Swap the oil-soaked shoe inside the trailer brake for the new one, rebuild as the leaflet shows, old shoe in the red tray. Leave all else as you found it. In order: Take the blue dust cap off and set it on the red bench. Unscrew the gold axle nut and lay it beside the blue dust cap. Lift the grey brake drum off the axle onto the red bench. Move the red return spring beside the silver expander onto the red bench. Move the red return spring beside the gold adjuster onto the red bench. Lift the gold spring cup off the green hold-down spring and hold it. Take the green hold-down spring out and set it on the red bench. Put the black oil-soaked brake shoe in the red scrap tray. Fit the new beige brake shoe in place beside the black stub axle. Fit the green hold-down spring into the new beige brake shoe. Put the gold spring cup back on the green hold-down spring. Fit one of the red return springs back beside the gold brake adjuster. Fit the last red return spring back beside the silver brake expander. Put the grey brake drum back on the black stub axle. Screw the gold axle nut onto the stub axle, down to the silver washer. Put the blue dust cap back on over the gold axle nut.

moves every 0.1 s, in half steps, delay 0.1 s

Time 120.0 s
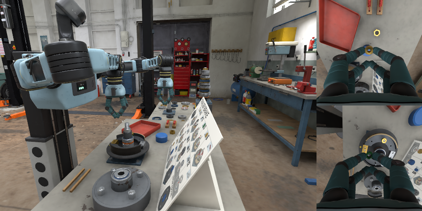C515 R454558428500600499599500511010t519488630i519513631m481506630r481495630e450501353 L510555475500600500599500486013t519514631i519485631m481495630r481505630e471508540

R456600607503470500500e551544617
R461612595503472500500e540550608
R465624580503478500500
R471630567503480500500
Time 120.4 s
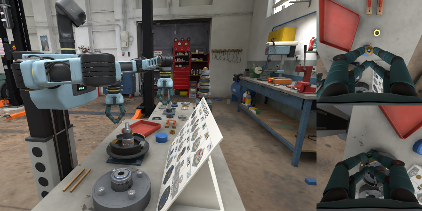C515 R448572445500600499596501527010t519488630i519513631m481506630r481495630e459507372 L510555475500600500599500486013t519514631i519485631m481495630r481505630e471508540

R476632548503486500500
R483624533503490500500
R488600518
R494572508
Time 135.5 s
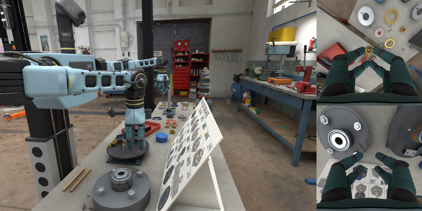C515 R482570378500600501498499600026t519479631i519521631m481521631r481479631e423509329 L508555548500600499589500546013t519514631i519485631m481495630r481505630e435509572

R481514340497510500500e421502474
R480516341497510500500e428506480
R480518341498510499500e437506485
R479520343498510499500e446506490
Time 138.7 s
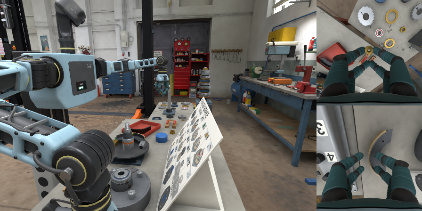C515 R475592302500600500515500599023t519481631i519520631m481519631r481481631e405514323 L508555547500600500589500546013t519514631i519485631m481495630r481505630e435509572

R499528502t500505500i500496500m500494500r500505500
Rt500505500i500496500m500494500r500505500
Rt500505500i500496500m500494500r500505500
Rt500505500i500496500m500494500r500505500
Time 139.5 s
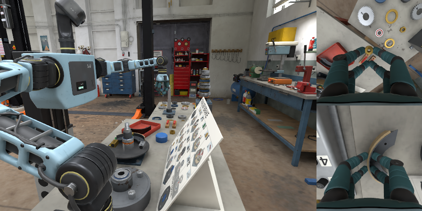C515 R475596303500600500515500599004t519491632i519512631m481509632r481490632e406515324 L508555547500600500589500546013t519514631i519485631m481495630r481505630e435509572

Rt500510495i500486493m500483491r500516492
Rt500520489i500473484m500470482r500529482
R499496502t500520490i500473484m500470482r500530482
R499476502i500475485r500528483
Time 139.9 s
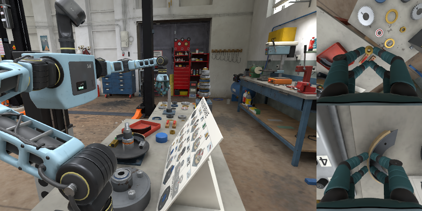C515 R475597302500600500515500599000t519493630i519509630m481508631r481491631e406515324 L508555547500600500589500546013t519514631i519485631m481495630r481505630e435509572

R498450506i500474485m500471482r500529483
R496422527i500474484m500470481r500529482
R491402555t499519490i500473483m500469480r500530481
R489398586t499521488i500470480m500466477r500533478
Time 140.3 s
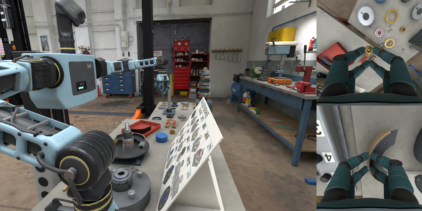C515 R475589304500600500515500599000t519493630i519509630m481508631r481492631e404514323 L508555547500600500589500546013t519514631i519485631m481495630r481505630e435509572

R485404607t500523487i500467477m500464474r500535475
R485414622t500523486i500467476m500463473r500536474
R483424631
R481432637
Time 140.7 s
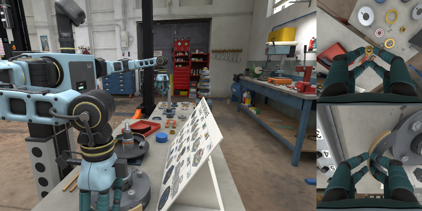C515 R473575320500600499515501599000t519493630i519509630m481507631r481492631e397511322 L508555547500600500589500546013t519514631i519485631m481495630r481505630e435509572

R481438640
R480444641
R480450644
R480456644e536486504 Le503502500
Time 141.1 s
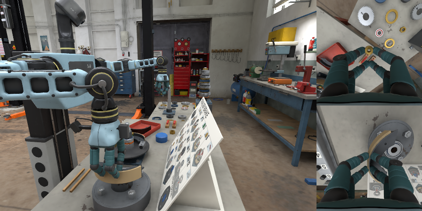C515 R471566341500600499515501599000t519493630i519509630m481507631r481492631e396510322 L508555547500600500589500546013t519514631i519485631m481495630r481505630e436509572

R480462647e547486505
R479466648e560480508
R479474648e572482513
R478482650e584482520 Le504494498
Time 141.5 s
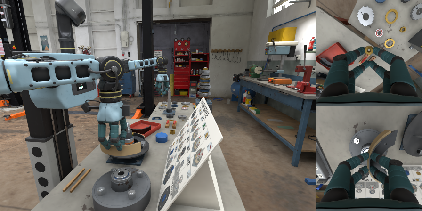C515 R468560364500600499515501599000t519493630i519509630m481507631r481492631e402509323 L508555548500600500589500546013t519514631i519485631m481495630r481505630e436510572

R478492650e595484526
R478508650e603488533
R480528644e606496541
R482558625e600510546
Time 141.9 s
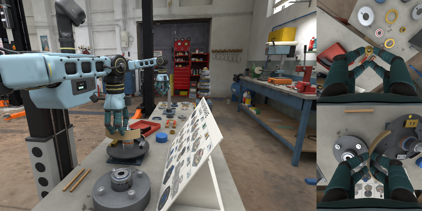C515 R466559386500600499515501599000t519493630i519509630m481507631r481492631e416506326 L508555548500600500589500546013t519514631i519485631m481495630r481505630e436509572

R484580598e581522540
R488584565e556528530
R491572534m500463472e532526518
R493546515
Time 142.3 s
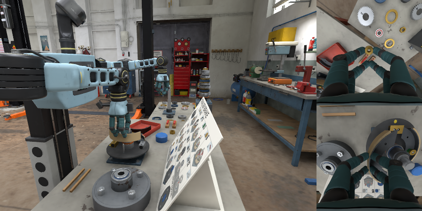C515 R464570401500600499515501599000t519493630i519509630m481507631r481492631e430508333 L508555548500600500589500546013t519514631i519485631m481495630r481505630e435510572

R495524503
hold
R497502500
hold
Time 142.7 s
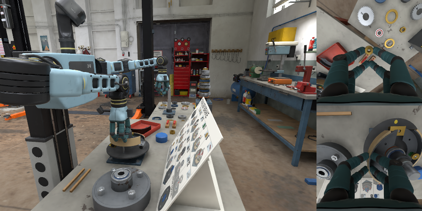C515 R464575402500600499515501599000t519493630i519509630m481507631r481492631e432510334 L508555548500600500589500546013t519514631i519485631m481495630r481505630e435510572

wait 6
R498500496 Lt500487495
hold
hold
R498498499
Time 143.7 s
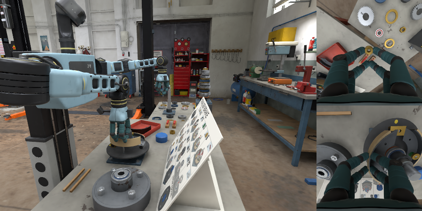C515 R464575402500600500515500599000t519493630i519509630m481507631r481492631e432510334 L508555548500600500589500546013t519514630i519485631m481495630r481505630e435510572

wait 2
R497504500504496498500t499522487i500467477m500462471
R497510500508494496500
R496516499
R496520499
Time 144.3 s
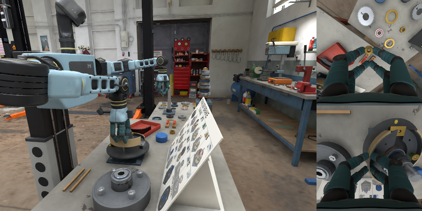C515 R464576403501600502513498599000t519493630i519509630m481507631r481492631e431511333 L508555548500600500589500546013t519514630i519484631m481495630r481505630e435510572

R496524499503498500500
R496526499
R497528497
R497534497
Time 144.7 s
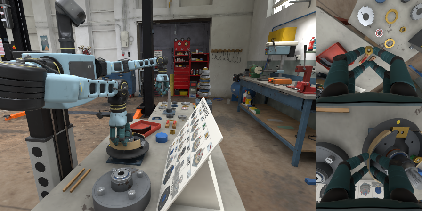C515 R463580402501600503512497599000t519493630i519509630m481507631r481492631e430512333 L508555548500600500589500546013t519514630i519484631m481495630r481505630e435509572

R498530499
R498524499
hold
hold
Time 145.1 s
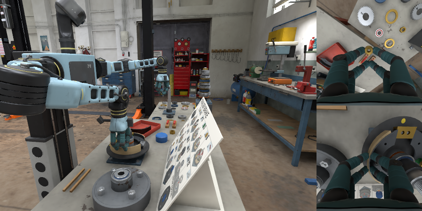C515 R464585402501600503512497599000t519493630i519509630m481507631r481492631e430514333 L508555548500600500589500546013t519514630i519484631m481495630r481505630e435510572

hold
hold
hold
R498500499498498499500
R500500500498496499500
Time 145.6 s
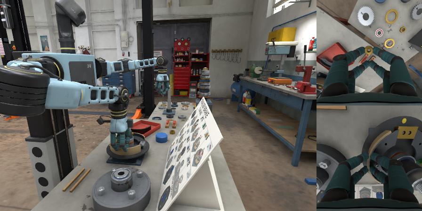C515 R463585402501600504512496599000t519493630i519509630m481507631r481492631e430515333 L508555548500600500589500546013t519514630i519484631m481495630r481505630e435510572

hold
R497500500501500498500
hold
hold
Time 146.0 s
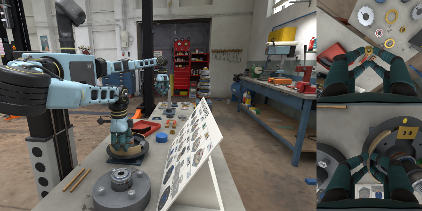C515 R464585402501600503511497599000t519493630i519509630m481507631r481492631e430515333 L508555548500600500589500546013t519514630i519484631m481495630r481505630e435510572

hold
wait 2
R498500499t500512495i500482491m500479488r500520489
Rt500501500i500501500m500499500r500499500
Rt500498500i500502500m500502500r500498500
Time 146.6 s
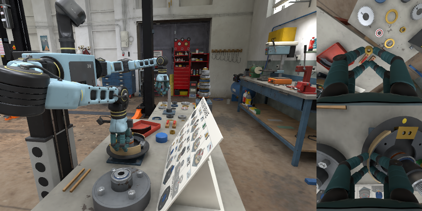C515 R464585402501600504512496599000t519493630i519509630m481507631r481491631e430515333 L508555548500600500589500546013t519514630i519484631m481495630r481505630e435510572

Rt500496500i500504500m500504500r500496500
Rt500489500i500510500m500512500r500489500
Rt500486500i500513500m500514499r500487499
Rt500490500i500509500m500510499r500491499
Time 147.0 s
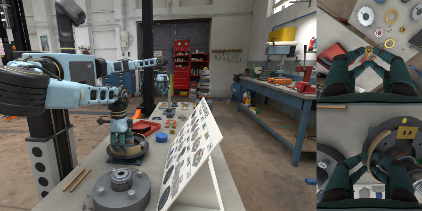C515 R464585402501600504512496599014t519486631i519516631m481514631r481485631e430515333 L508555548500600500589500546013t519514630i519484631m481495630r481505630e435510572

Rt500496500i500503500r500496499
Rm500501500r500500501
hold
R498486499r500500501
R498460499m500499500
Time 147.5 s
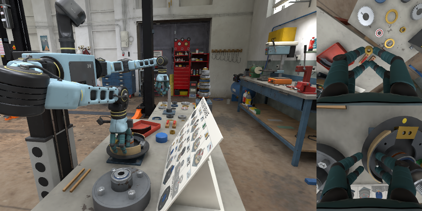C515 R464585402501600504512496599026t519479631i519521631m481522631r481479631e430515333 L508555548500600500589500546013t519514630i519484631m481495630r481505630e435510572

R497424500
R497392503498502499500e498454499 Le503502500
R493374512497508500500e507448504
R486368530499518502500e520442514
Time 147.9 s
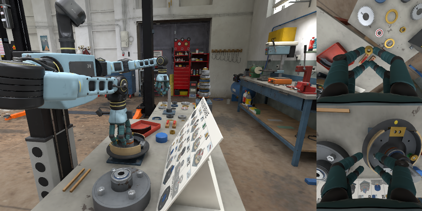C515 R464574403502600504512496599026t519479631i519521631m481521631r481479632e429512332 L508555548500600500589500546013t519514630i519484631m481495630r481505630e435510572

R476386558499534502500e543446533
R463424589499552502500e570454557
R454466612497568503500e590464579
R450504627497576503500
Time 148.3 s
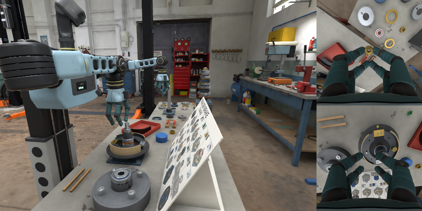C515 R460558412502600502530497595026t519479631i519521631m481521631r481479632e434503336 L508555548500600500589500546013t519514630i519484631m481495630r481505630e436510572

R449530631500578503500
R447546630500578503500
R447558627502578501500
R448568623502576501500
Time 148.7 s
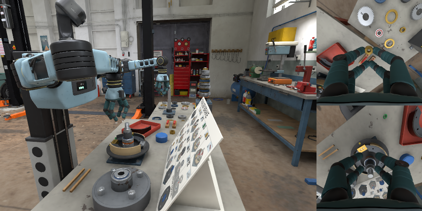C515 R453562432501600500566499575026t519479631i519521631m481521631r481479632e450500353 L508555548500600500589500546013t519514630i519484631m481495630r481505630e436510572

R450580617502570501500e556532637
R456592607502564501500e542542625
R465606587502552501500e529554607
R473618561503538500500e515562580 Le504502498
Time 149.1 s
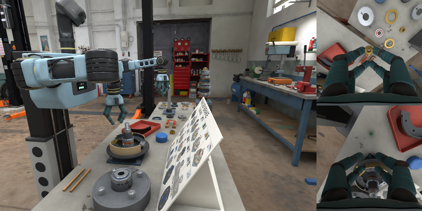C515 R447574449500600499589500546026t519479631i519521631m481521631r481479632e460505374 L508555548500600500589500546013t519514630i519484631m481495630r481505630e435510572

R482614534503522500500e507562552
R489596517e502550533
R493568505
hold
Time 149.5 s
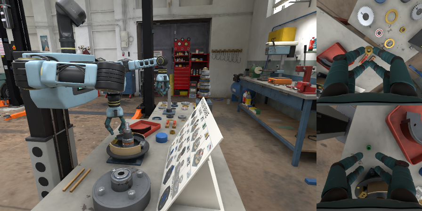C515 R444591456500600499594501535026t519479631i519521631m481521631r481479632e462513384 L508555548500600500589500546013t519514630i519484631m481495630r481505630e436510572

R496518499
hold
hold
hold
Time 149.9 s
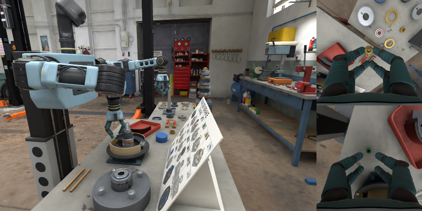C515 R444594456500600500594500534026t519479631i519521631m481521631r481479632e462516385 L508555548500600499589500546013t519514630i519484631m481495630r481505630e436510572

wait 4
R497518497
R497536497t500504500i500496500m500496500r500506499
R497544497
R497538497m500496500
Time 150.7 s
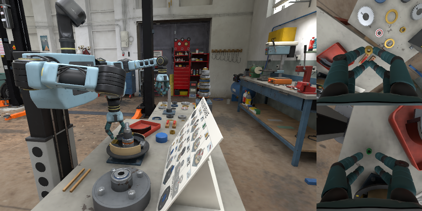C515 R444596456500600500594500534025t519480631i519520631m481521631r481479631e462517386 L508555548500600500589500546013t519514630i519484631m481495630r481505630e436510572

R497524497t500504500i500496500m500496500r500505500
Rt500504500i500496500m500496500r500504500
Rm500496500r500504500
Rt500504500i500496500m500496500r500504500
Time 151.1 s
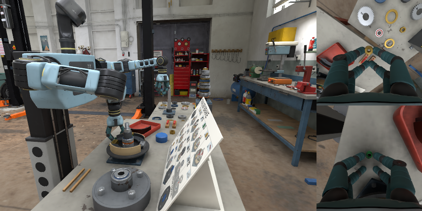C515 R444601456500600500594500534015t519485631i519516631m481516631r481486631e462520386 L508555548500600500589500546013t519514630i519484631m481495630r481505630e436510572

Rt500499500i500501500m500496500r500504500
Rm500496500r500504500
Rm500496500r500504500
Rm500496500r500504500
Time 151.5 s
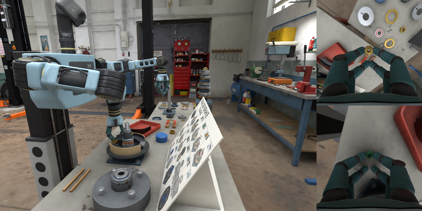C515 R444601456500600500594500534014t519485631i519516631m481511631r481490631e462520386 L508555548500600500589500546013t519514630i519484631m481495630r481505630e436510572

Rm500496500r500504500
Rm500501500r500502500
Rt500505499i500492498m500494497r500506497
Rt500504500i500496500m500496500r500503500
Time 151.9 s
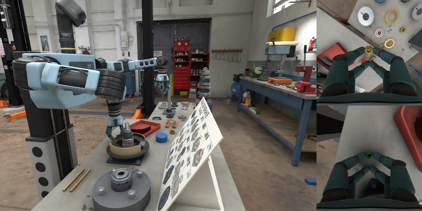C515 R444601456500600500594500534015t519485631i519516631m481509631r481493631e462520386 L508555548500600500589500546013t519514630i519484631m481495630r481505630e436510572

hold
Rt500498501i500502501
R498496499t500504498i500493497m500495497r500506497
R498476499t500509496i500485494m500488493r500513493
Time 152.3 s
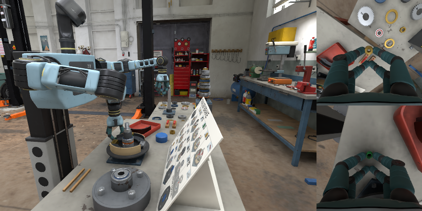C515 R444601456500600500594500534013t519486631i519515631m481507632r481494632e462520386 L508555548500600500589500546013t519514630i519484631m481495630r481505630e436510572

R498448496500502500500t500513494i500480491m500482489r500519489
R501414486500504500500
R506390474500508500500t500512495i500481491e500438459
R513378459500512500500 Le503494500
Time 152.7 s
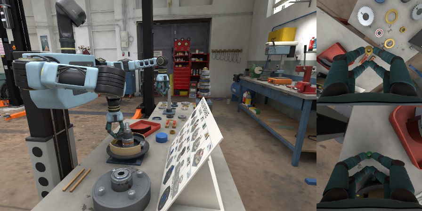C515 R444593455500600500594500533010t519487630i519513631m481506630r481495631e462517385 L508555548500600499589500546013t519514630i519484631m481495630r481505630e436510572

R520374444500514500500
R524380429500518500500
R527388416500522500500
R532398405499526502500
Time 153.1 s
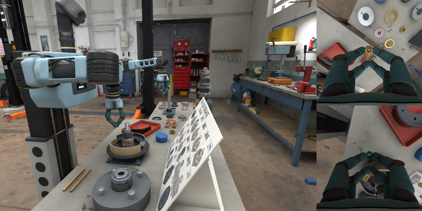C515 R447574447500600501597500526010t519487630i519513631m481506630r481495631e460506374 L508555548500600499589500546013t519514630i519484631m481495630r481505630e435509572

R535408397499528502500
R539422387497530500500
R541434381497532500500
R544456373498532499500
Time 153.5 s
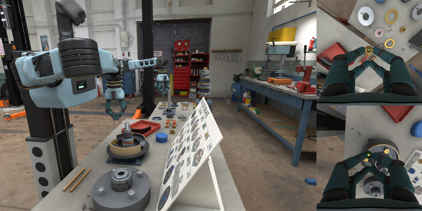C515 R453560431500600501599500511010t519487630i519513631m481506630r481495631e452499357 L508555548500600499589500546013t519514630i519484631m481495630r481505630e435509572

R544478371498534499500
R543516375497532500500
R539550387499530502500
R530584410499524502500
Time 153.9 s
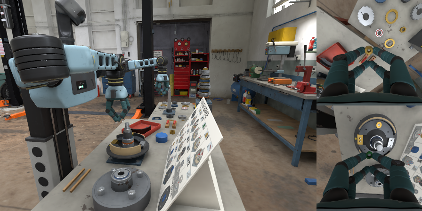C515 R460558412500600501600500494010t519487630i519513631m481506630r481495631e439500340 L508555548500600499589500546013t519514630i519484631m481495630r481505630e435509572

R518602437498516499500
R509596464498510499500
R502578481
R499548492
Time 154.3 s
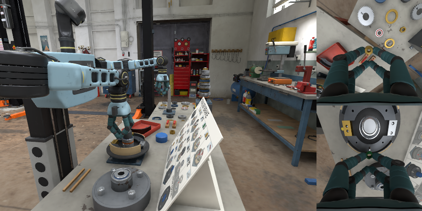C515 R464572403499600500599501485010t519487630i519513631m481506630r481495631e431507334 L508555548500600500589500546013t519514630i519484631m481495630r481505630e435509572

hold
R497510497
hold
hold
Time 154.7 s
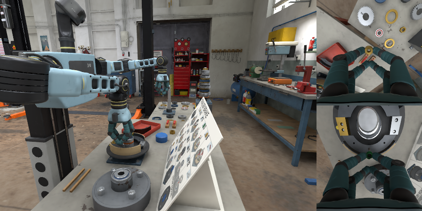C515 R464576402500600500599500485010t519487630i519513631m481506630r481495631e431509333 L508555548500600500589500546013t519514630i519484631m481495630r481505630e435509572

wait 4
R497508500
R497518500
R497528500
R498536499e507506504
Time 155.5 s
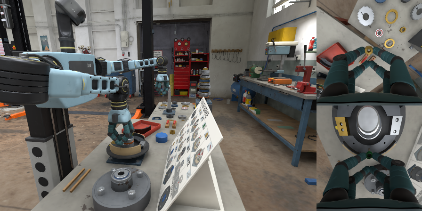C515 R464577402500600500599500485010t519487630i519513631m481506630r481495631e432510334 L508555548500600500589500546013t519514630i519484631m481495630r481505630e435509572

R498540499e509510505 Le504502498
R497540497
R497528497 L498498499
hold
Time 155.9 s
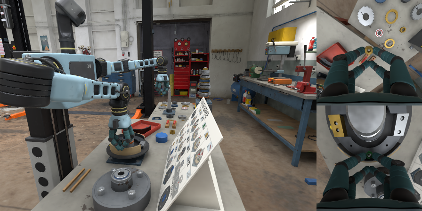C515 R464583402500600500599500485010t519487630i519513631m481506630r481495631e432511334 L508555548500600500589500546013t519514630i519484631m481495630r481505630e435509572

hold
hold
hold
Rt500508497i500485493m500487493r500514493
Rt500503499i500495498m500495498r500505498
